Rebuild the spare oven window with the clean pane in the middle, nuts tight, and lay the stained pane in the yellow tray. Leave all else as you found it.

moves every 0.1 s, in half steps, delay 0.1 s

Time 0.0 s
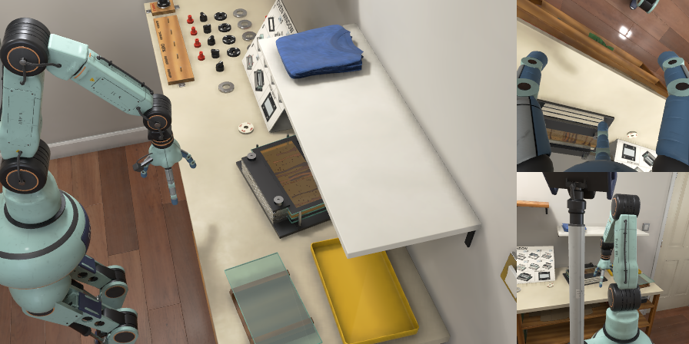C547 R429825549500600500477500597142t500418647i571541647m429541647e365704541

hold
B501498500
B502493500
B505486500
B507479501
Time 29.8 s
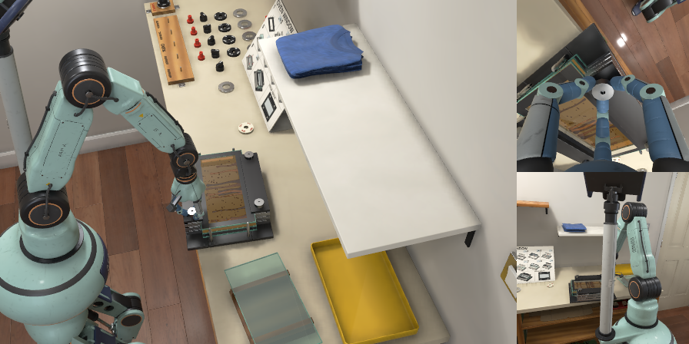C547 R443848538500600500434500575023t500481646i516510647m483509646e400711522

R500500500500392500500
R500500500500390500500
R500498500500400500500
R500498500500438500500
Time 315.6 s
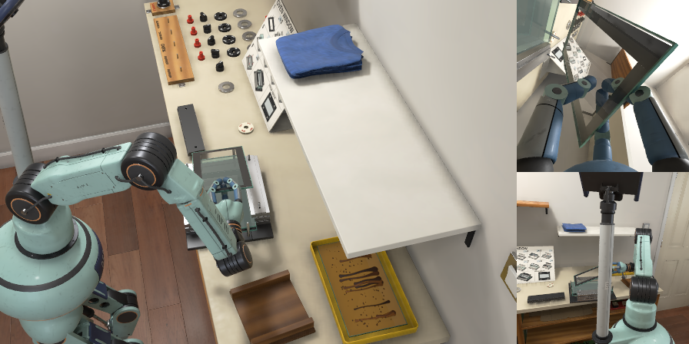C547 R467821540485497599500400497008t500482649i508502647m492504648e433748493

R498538515
R500536508500500500500
R501536504496500501500
R500532500492500500500
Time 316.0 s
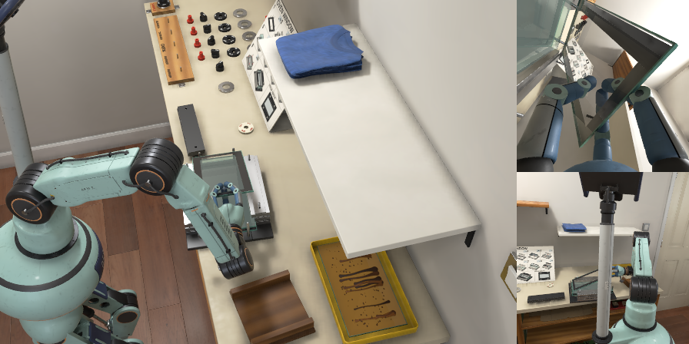C547 R467829543484498599500400498008t500482649i508502647m492503648e437754494

R498528499489500497500
R500522498487500497500i501505500m499503499
R501518498487500497500i502507500m497508500
R501510498491500498500i503508500m496509500
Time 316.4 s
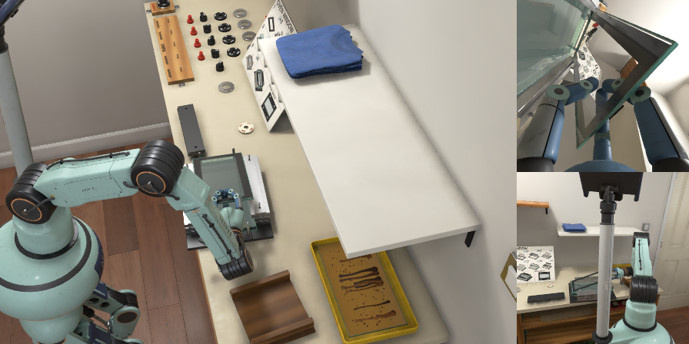C547 R467836543484507598499400507005t500486648i508505647m492504647e437755494

Ri503504500m496506499
R500500500496500501500t500506497i501499500m500498499
Rt500507498i499496500m502495500
Rt500508497
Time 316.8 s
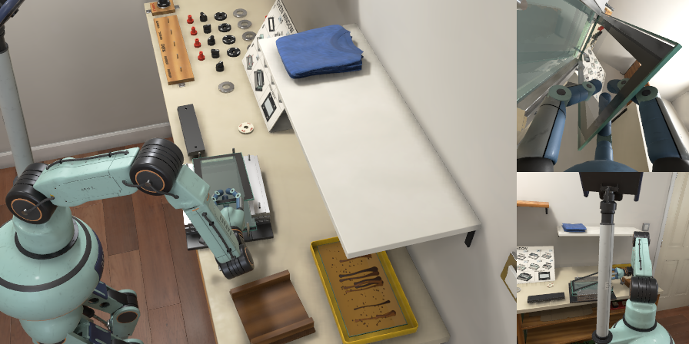C547 R467837543484511598499401511009t500490646i510509647m489509646e437754494

R500500498500500498500i498496500m502496500
R500508498491500498500t500507497i499495500m502495500
R500514498483500498500i499493500m502494499
R500518498479500497500i498492499m502493499
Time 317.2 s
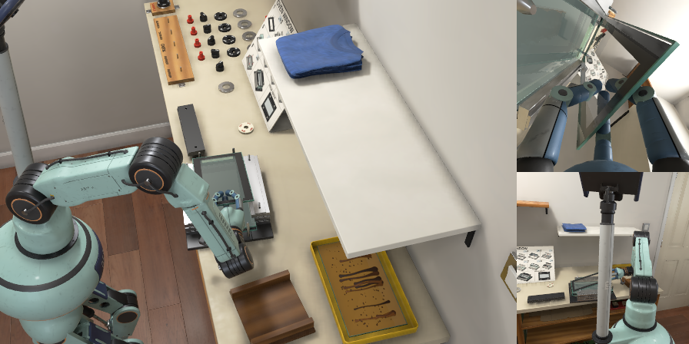C547 R467838542484516597498401516006t500490647i510506648m490506648e436753494

R500520498478500495500i497493497m503492497
R501516498481500497500i498494497
R500512500485500498500
hold
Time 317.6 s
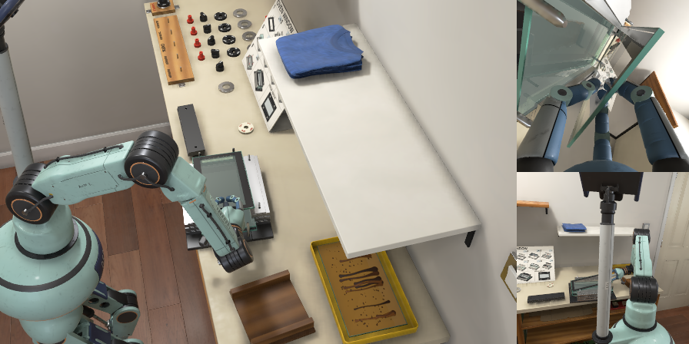C547 R468842541485529594495404529006t500488648i509504647m490504648e434749496

hold
hold
Rt500507497i503502500m497502500
Rt500509496
Rt500510496i507504503m493504503
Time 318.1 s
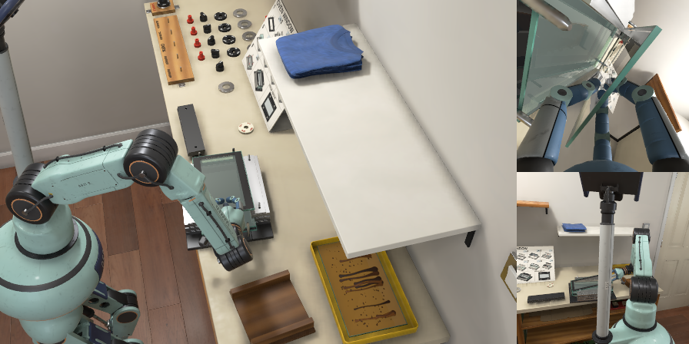C547 R467843541485532593495405532006t500488648i510504647m490504647e434748496

Rt500510495i508502503m492502503
Rt500510495i509501503m491501503
Ri510499502m490499502
Ri510499502m490499502
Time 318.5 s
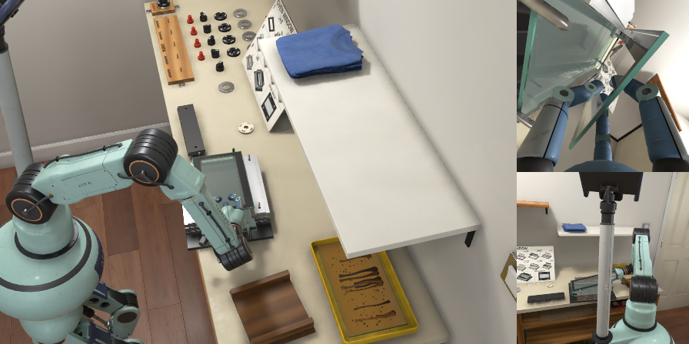C547 R467843542485532593495405532015t500492646i517509650m483509650e434748496

Rt500507497i510499502m490499502
Ri510500502m490500502
hold
hold
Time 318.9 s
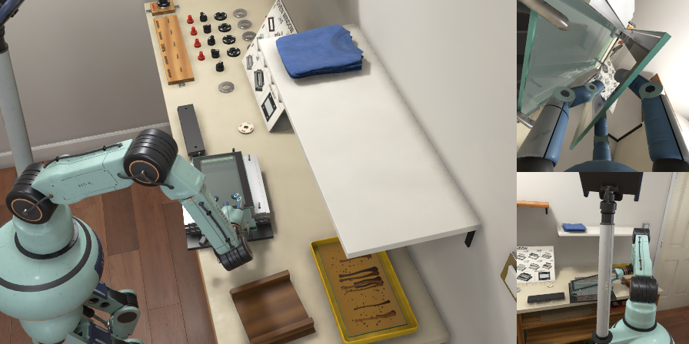C547 R467843542485532594495405532028t500493646i527511652m473511653e434748496

R500508498485500498500t500498500i515514501m485514501
R501518498472500495500t500496501i514516501m486516501
R501516498470500495500t500495501i514516500m486516500
R500514500472500497500t500499500i517511498m483511498
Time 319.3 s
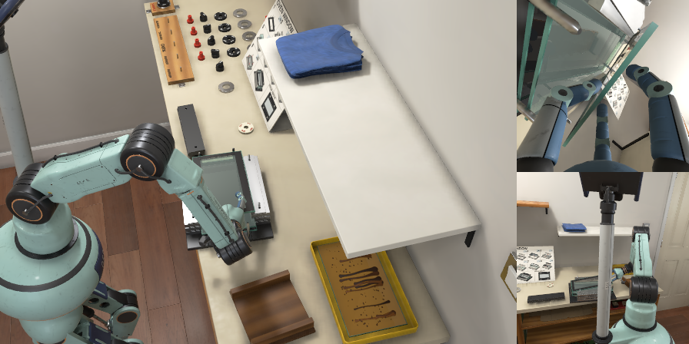C547 R468846541486544589493410544054t500488648i540524654m460524654e433745498

R498510509478500495500t500505498i519508497m481508497
R497506513485500498500t500511495i519507496m481507496
R499504511491500498500t500516493i516507496m483508495
R499500504496500499500t500517493i512506497m488506496
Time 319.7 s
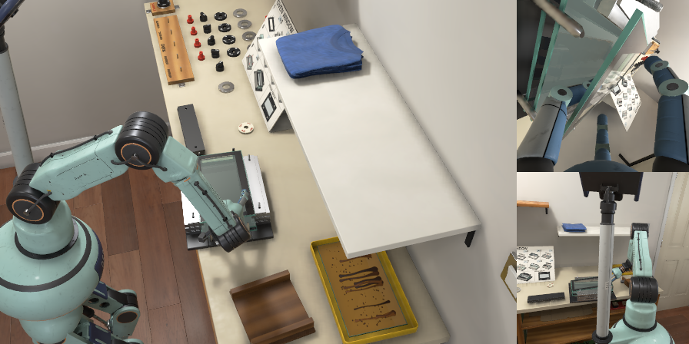C547 R467849543487557581491418556083t500491646i561534651m439534651e430740502

Ri507504497
Rt500503500
Rt500492504i501501499
R500508500t500490505
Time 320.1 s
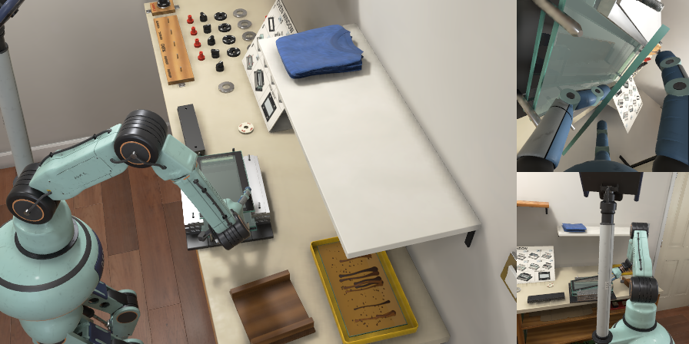C547 R467849543487558581491418557091t500501644i570539648m430539648e429739502

R500520500498500500500t500492503
R500524500496500499500t500494501
R502522500494500500500t500497499
R503518489496500499500t500500498
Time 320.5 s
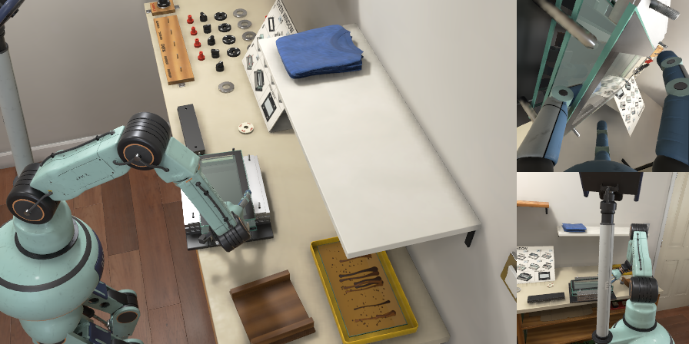C547 R467853543487559580491419558100t500487649i570539647m429539648e431741502

R504510474t500506496
R505506464t500508496
R505504464t500507498
R507502461t500504500
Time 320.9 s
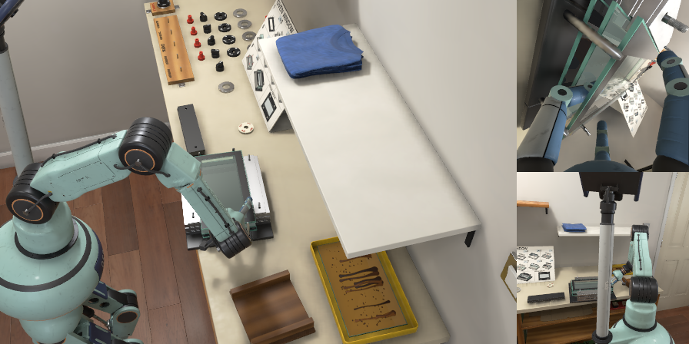C547 R468855537487560579490420559096t500494644i570539647m429539648e432743500

R508500457t500504500
R508498450t500501501
R508496450t500498502
R506498466t500496502
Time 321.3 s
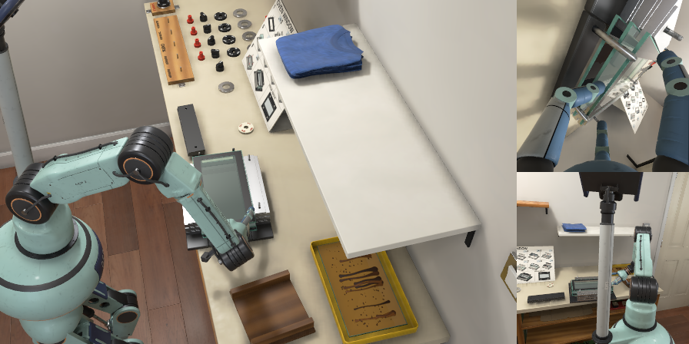C547 R470855528487560579490420559095t500495646i570539647m429539648e432745495

R501500487t500496501m500501500
Rt500499499i500501499m500502499
hold
R500498500t500492501i490495502m510495502
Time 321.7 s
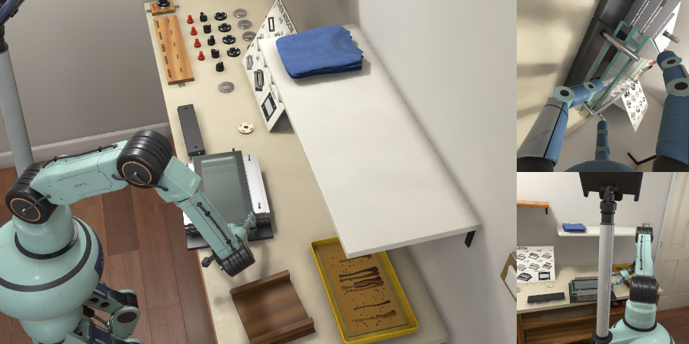C547 R470855525487560579490420559097t500492647i570540647m430540647e432746492

R501476498494500500500t500462502i479489500m521488499
R503448495487500497500t500458501
R500428500479500497500t500465498i489494498
R496418509474502496500t500482497
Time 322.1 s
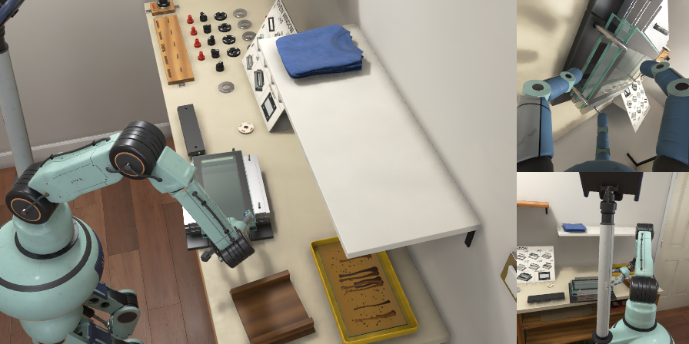C547 R471848524488566575489424565092t500455649i551529647m450529647e428740494

R490426534470508497500
R482444560470516497500
R475466587473526499500
R467488605477534500500
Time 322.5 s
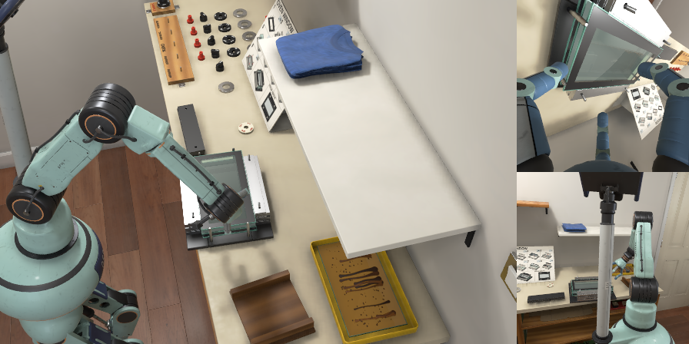C547 R468834533496580559495441580098t500443646i549529647m451528646e414722505

R462500617480538501500
R462506617480540503500
R462508619481542505500
R462508619481542505500
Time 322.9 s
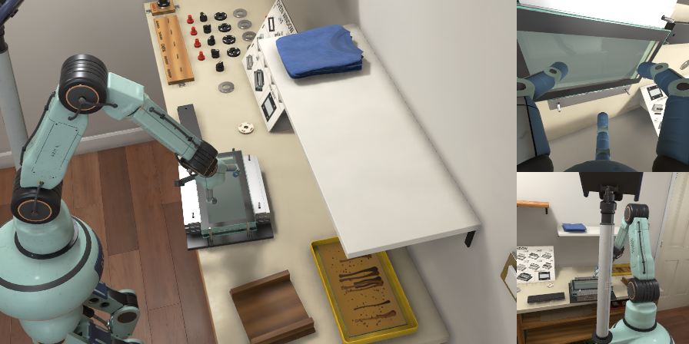C547 R460835558510589544520455587098t500443646i549529647m451528646e400713518

R465506612483538506500
R468504601487534507500
R471506596487534507500
R472506594488534509500
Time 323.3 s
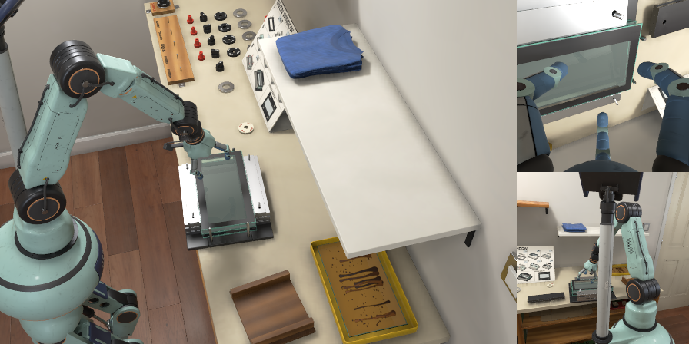C547 R453836581516594529545467583098t500443646i549529647m451528646e395712530

R471508598488536509500
R469508605486538512500
R467508614487540514500
R464510619487542516500
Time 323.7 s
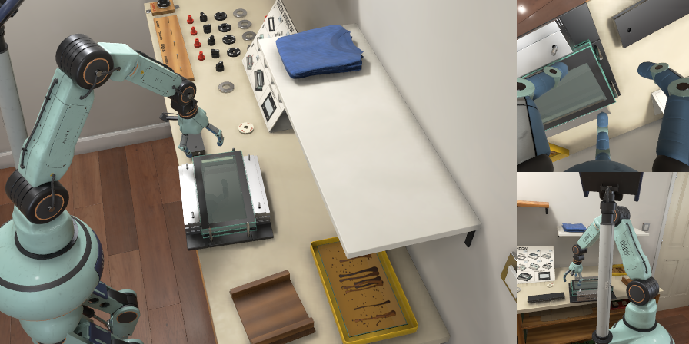C547 R446838603514598514568480570098t500443646i549529647m451528646e395716544

R464510619489542515500
R465510620490542517500
R465510620492542518500
R467516612494538518500
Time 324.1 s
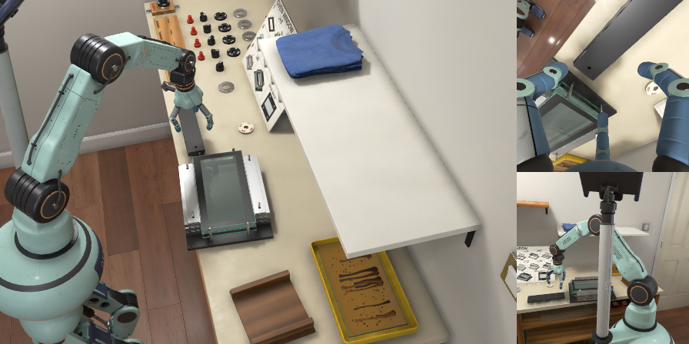C547 R438840629505600502589495546098t500443646i549529647m451528646e397729563

R471522596496534516500
R481528571497526511500
R487534547500516508500
R494532524501508504500
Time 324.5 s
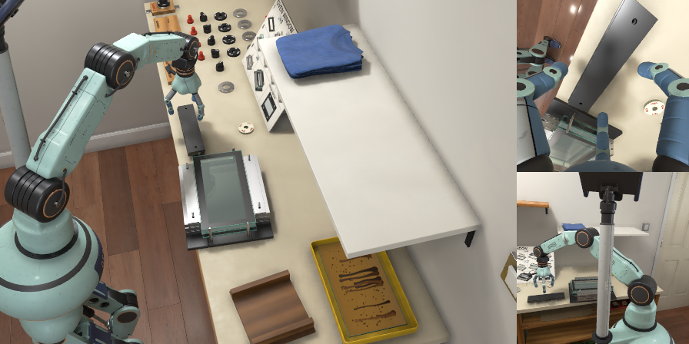C547 R432845647494600497597506524098t500443646i549529647m451528646e398746578

R498526509
R500516502502500500500
hold
hold
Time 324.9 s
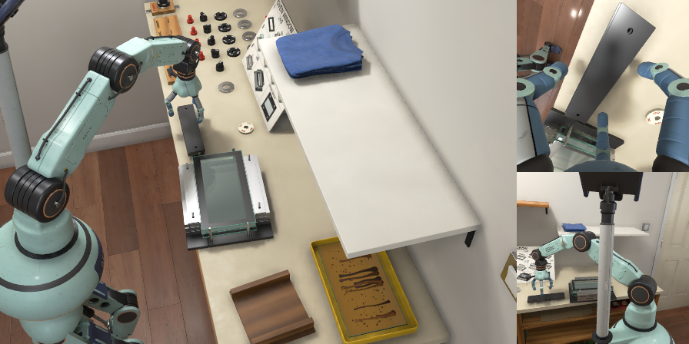C547 R432850650493600498597507522098t500443646i549529647m451528646e399751581

hold
R507512488
R513526478500498500500
R514534476
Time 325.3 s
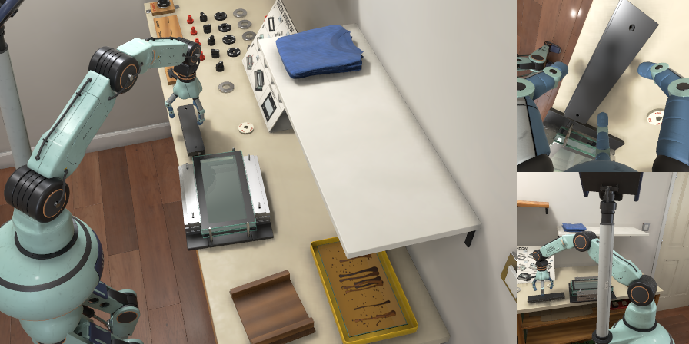C547 R433852648493600498597507523098t500443646i549529647m451528646e399751581

R513536480
R509534487500498500500
R505530495
R501526498
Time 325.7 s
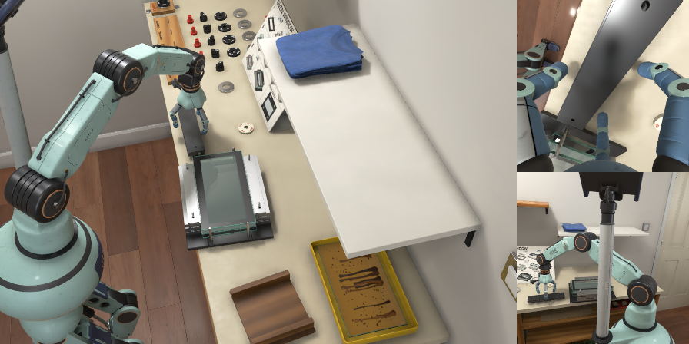C547 R435859644493600498597507524098t500443646i549529647m451528646e402753580

R500518500
R500508500
hold
hold
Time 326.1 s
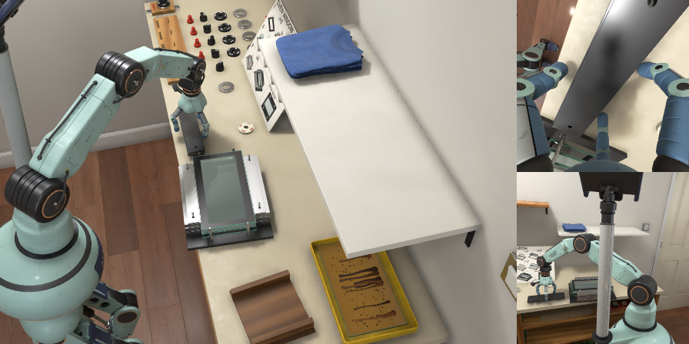C547 R435862644493600498597507524098t500443646i549529647m451528646e402755581

Rt500521500i486492500m514492500
Rt500518502i487492501m513493501
Rt500517501i488493501m512493501
Rt500516500i489493500m511493500
R500502500t500520498i489491499m510492500
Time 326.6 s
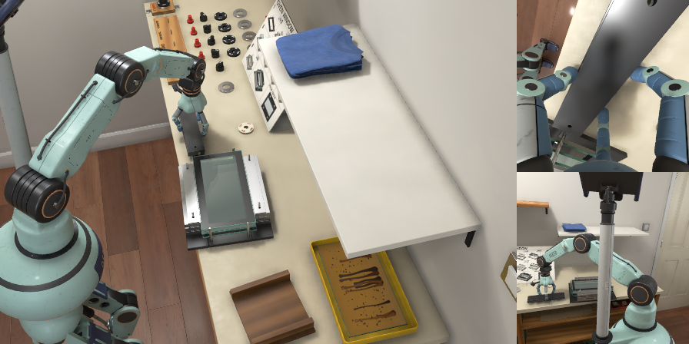C547 R435862644493600498597507524075t500456648i540524648m461524647e402755581

Rt500522496i492491499m508492500
Ri495491499m505491499
Ri496490499m503491499
Ri497490500
hold
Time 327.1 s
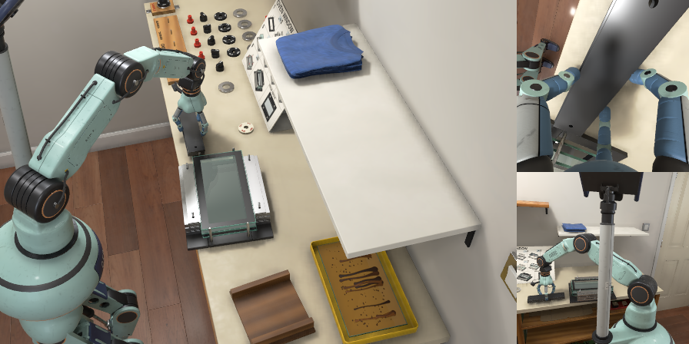C547 R435862644493600498597507524071t500458649i536525648m464525648e402755581

hold
R500500500
R500496500
R500490500
R500482500
R500474500
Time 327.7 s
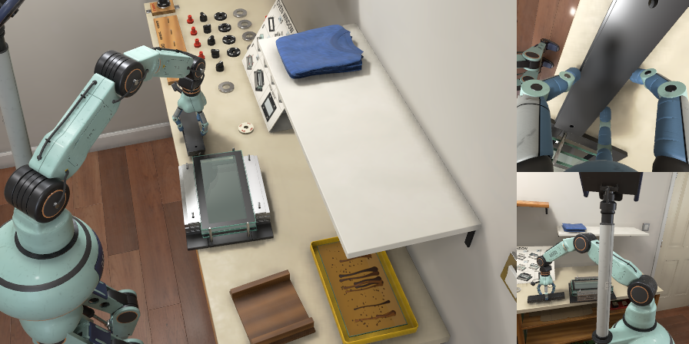C547 R435861644493600498597507524071t500459649i537526649m464526648e402754580

R500474500
R500482500
hold
hold
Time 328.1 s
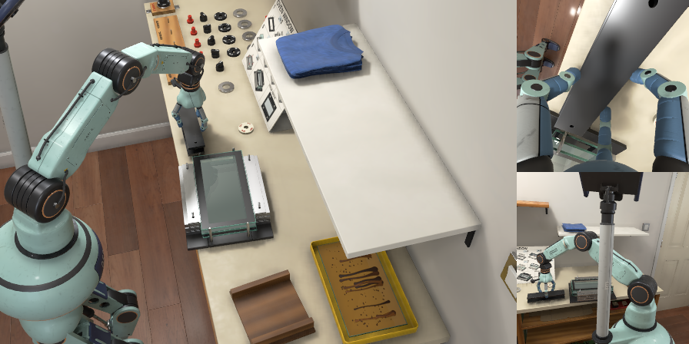C547 R435857644493600498597507524071t500459649i537526649m464526648e401752579

R500498500
R500494500
R500470500
R500444498500498500500
R503434487500488500500
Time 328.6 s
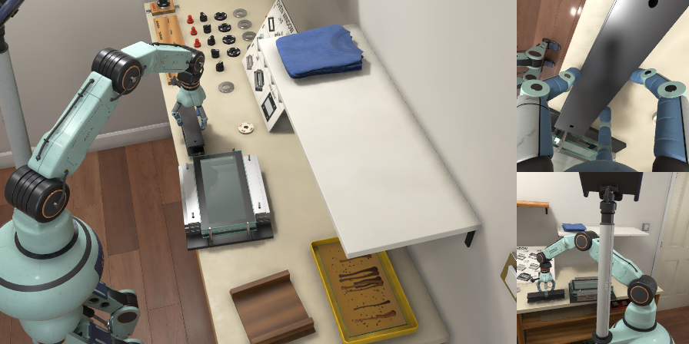C547 R435854644493600498597507524071t500459649i537526649m464526648e401750579

R505438472500474500500
R510456450500452500500
R515474430500430500500
R519488413498414500500
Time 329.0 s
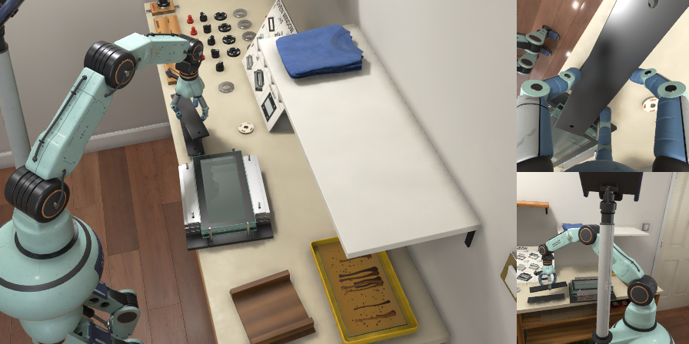C547 R436842638494600497590506544071t500459649i537526649m464526648e400741573

R520494402498404500500
R522498399498402500500
R521498398498400500500
R521500398498398500500
